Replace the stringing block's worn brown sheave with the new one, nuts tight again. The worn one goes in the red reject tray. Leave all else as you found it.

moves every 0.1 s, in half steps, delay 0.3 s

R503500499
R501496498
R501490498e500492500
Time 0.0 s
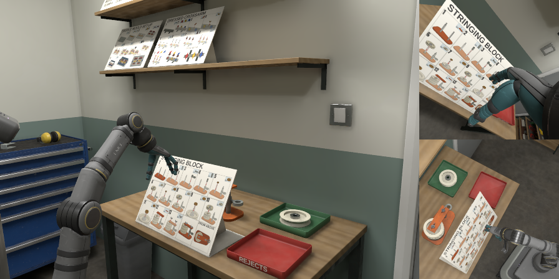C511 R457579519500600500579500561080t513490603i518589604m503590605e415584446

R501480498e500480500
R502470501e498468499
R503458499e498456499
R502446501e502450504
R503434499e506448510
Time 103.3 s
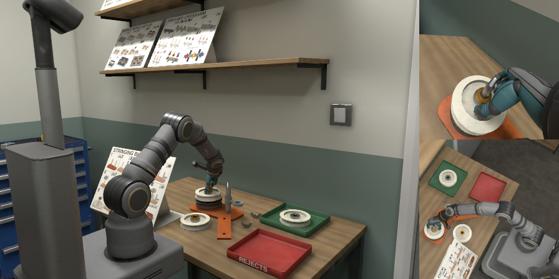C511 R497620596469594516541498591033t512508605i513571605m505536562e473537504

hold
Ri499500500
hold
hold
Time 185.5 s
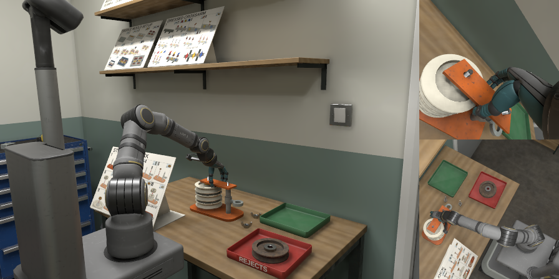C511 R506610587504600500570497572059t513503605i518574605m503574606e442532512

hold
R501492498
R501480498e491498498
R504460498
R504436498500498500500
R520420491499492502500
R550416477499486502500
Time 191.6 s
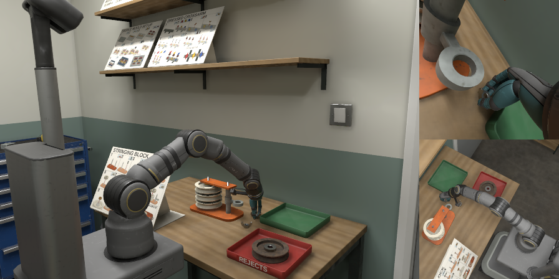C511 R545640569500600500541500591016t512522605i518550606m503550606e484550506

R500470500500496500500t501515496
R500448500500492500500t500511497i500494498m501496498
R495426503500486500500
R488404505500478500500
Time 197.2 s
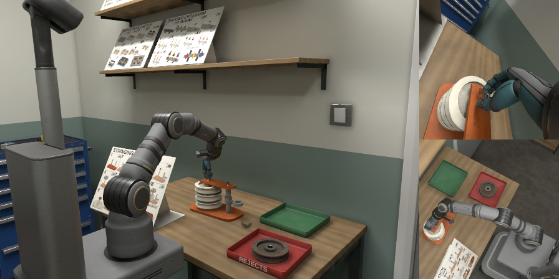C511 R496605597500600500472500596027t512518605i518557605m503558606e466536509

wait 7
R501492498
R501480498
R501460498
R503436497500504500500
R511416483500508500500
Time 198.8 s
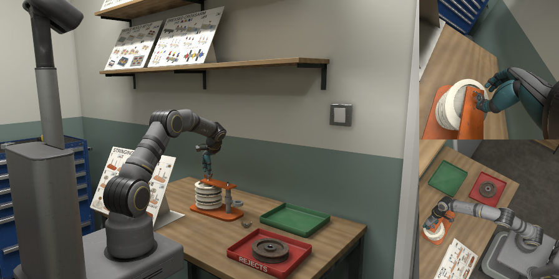C511 R496597596500600500474500597033t512516605i518562605m503562606e464534507

R587486385500524500500e496464445
R587512385500524500500
R585540388500524500500
R577570398500526500500
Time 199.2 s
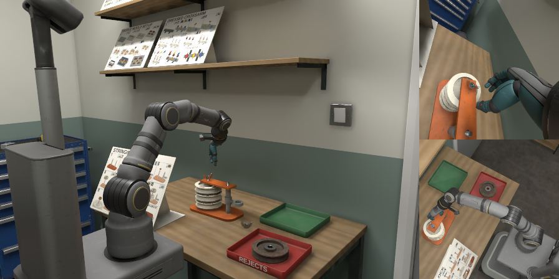C511 R504586585500600500485500599033t512516605i518562605m503562606e463527499

R567594410499526502500
R558612421500526500500
R550622430500524500500
R548624436500524500500
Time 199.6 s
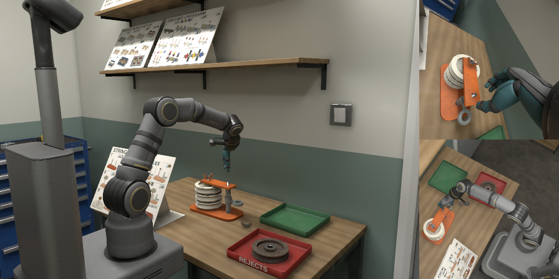C511 R517590568500600500497500600033t512516605i518562605m503562606e464523492

R544620440498522499500
R538610448498522499500
R533594454498518499500
R525574464500514500500
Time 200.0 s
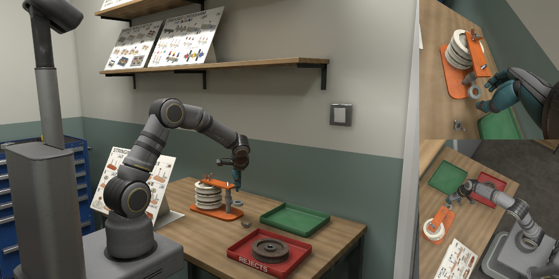C511 R526608557500600501511499599033t512516605i518562605m503562606e469525491

R520556473500512500500
R513536482
R508520491
hold
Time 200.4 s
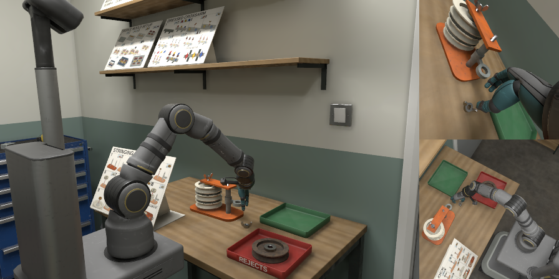C511 R531623550500600500521500598033t512516605i518562605m503562606e475529491

hold
hold
hold
hold
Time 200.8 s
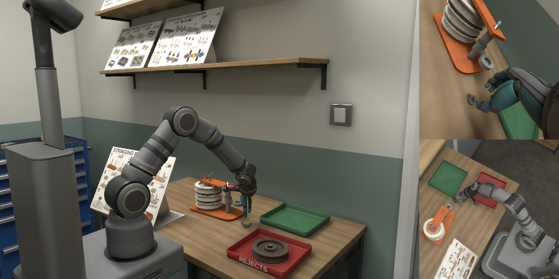C511 R533628547500600500524500597033t512516605i518562605m503562606e478531491

hold
hold
R499500502
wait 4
R501508498
R501520498
R501538498e514518511
R500550500e521524512
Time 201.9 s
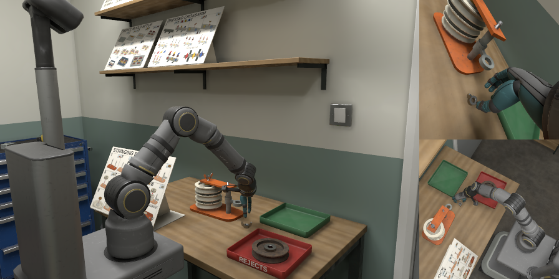C511 R532628548500600500524500597033t512516605i518562605m503562606e478531491

R500554500
R500550500
R500540500
R500530500
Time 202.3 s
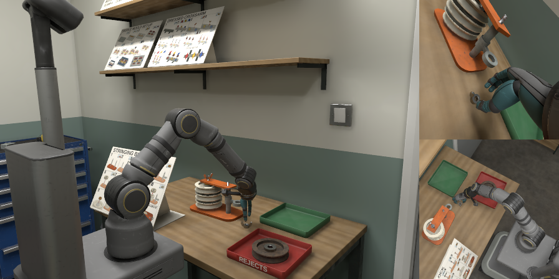C511 R532633547500600500524500597033t512516605i518562605m503562606e479533492

hold
hold
hold
hold
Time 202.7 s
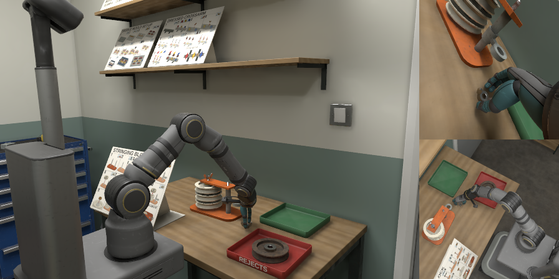C511 R532639548500600500524500597033t512516605i518562605m503562606e483536493

Rt500505500i500497500m500497500
Rt500508500i500494500m500494500
hold
Rt500507500i500494500m500494500
Rt500506500i500494500m500494500
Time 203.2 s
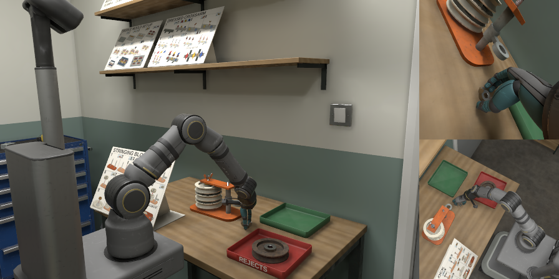C511 R532640548500600500524500597031t512517605i518561606m503561606e483537493

Rt500507500i500494500m500494500
Rt500507499i500494499m500494499
Rt501507498i500497499m500499499
Rt501512496i499495498m500498498
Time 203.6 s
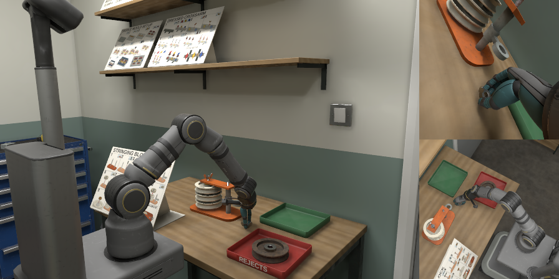C511 R532640548500600500524500597018t512524605i518554606m503555606e483537493

Rt502517494i499492497m500496498
Rm500495498
R501490498t501513496
R501478498t501510497i500493498
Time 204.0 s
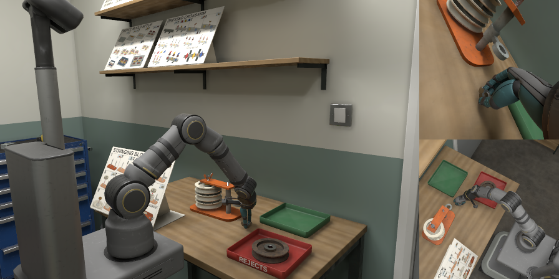C511 R532640548500600500524500597015t512525605i518552606m503553606e483537493

R502458501500504500500
R498440506500506500500
R492420516500512500500i499493498
R484406528500516500500
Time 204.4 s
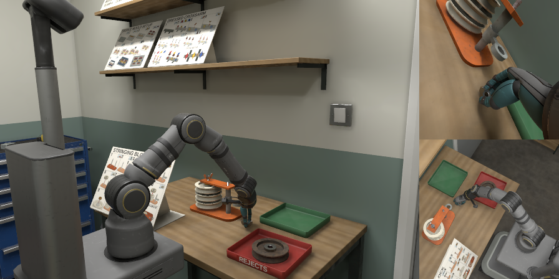C511 R532639548500600500524500597014t513526605i518552605m503553605e483536493

R474394546500522500500
R466384563500526500500
R459380575500528500500
R456380581500528500500
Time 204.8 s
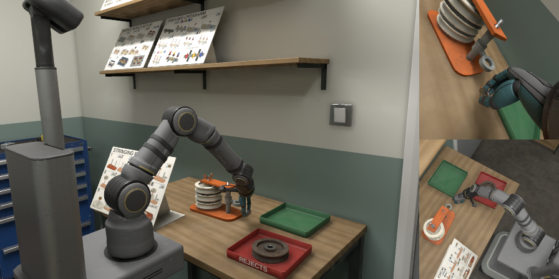C511 R531627550500600500530500595014t513526605i518552606m503553605e477531493

R455388585500526500500
R455402585500526500500
R455432582500522500500
R459464575500520500500
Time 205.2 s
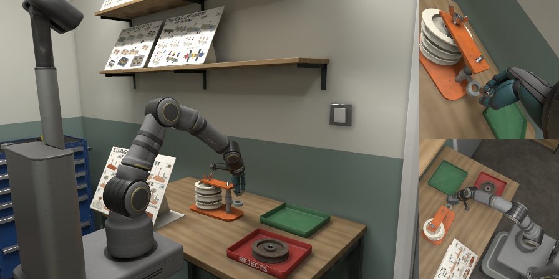C511 R525610561500600500543500590014t513526605i518552606m503553605e464524494

R468492557500514500500
R479508537502510501500t500511497
R490512518
hold
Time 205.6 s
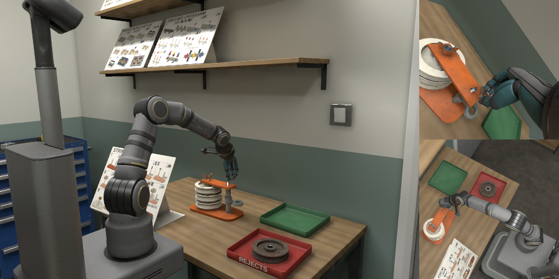C511 R518599573500600500553500585014t513526605i518552606m503553605e455523498

R500504503
hold
hold
hold
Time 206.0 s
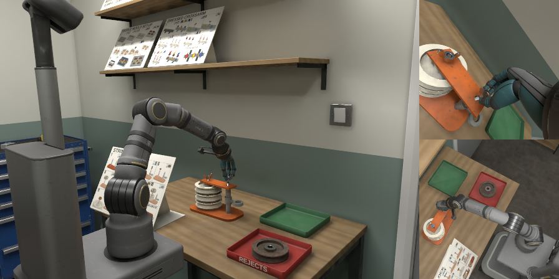C511 R516601577500600500556500583014t512526605i518552605m503553605e454525501

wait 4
R501500498
R498502499
R498506499
R498508499
R500512500
R501516498
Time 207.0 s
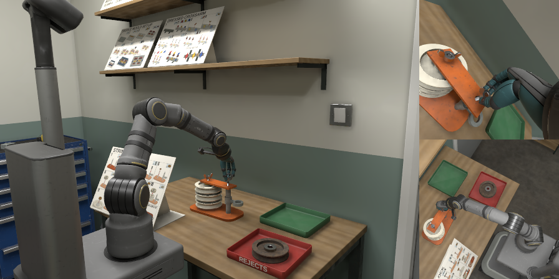C511 R516601577500600500556500583014t512526605i518552605m503553605e454525502

R501518498
R501518498
R501514498
hold
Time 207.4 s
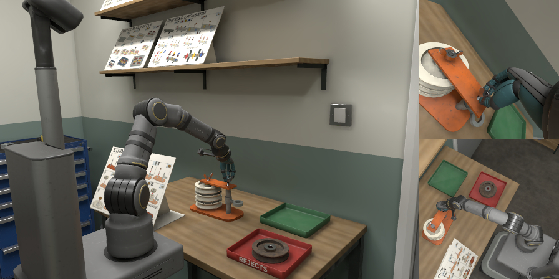C511 R516603577500600500556500583014t512526605i518552605m503553605e454525502

hold
hold
hold
Rt500505499i500497499m500498499
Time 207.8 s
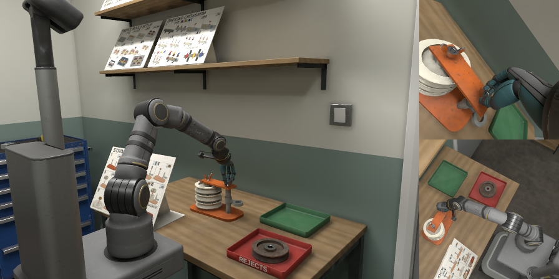C511 R516605577500600500556500583014t512526605i518552605m503553605e455526502

Rt500501500i500499500m500499500
Rt500499500i500501500m500501500
Rt500499500i500502500m500502500
Rt500498500i500503500m500503500
Rt500497500i500503500m500503500
Rt501492499i500508500m500508500
Rm500506500
hold
Rt500498500m501501500
